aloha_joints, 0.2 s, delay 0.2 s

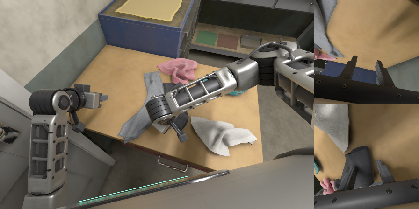R joints 67 24 -110 111 46 -94 63, 340 -129 829, 24 -35 -91, -51 75 -42, 50. L joints 2 5 -9 119 12 -81 -7, 460 146 906, 60 -23 -77, 35 94 0, 46. Torso joints 480. Base. Head -12 57. Camera 108 -14 1339, 53 -11 -84, -20 -98 0
[0.041, 0.086, -0.160, 2.078, 0.203, -1.411, -0.130, 0.42, 1.163, 0.426, -1.923, 1.945, 0.810, -1.648, 1.100, 0.45, 0.480, 0.000, 0.000, 0.000, -0.201, 1.001]

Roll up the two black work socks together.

[0.042, 0.086, -0.160, 2.077, 0.202, -1.412, -0.130, 0.42, 1.154, 0.432, -1.931, 1.929, 0.795, -1.628, 1.091, 0.28, 0.480, 0.000, 0.000, 0.000, -0.199, 1.001]
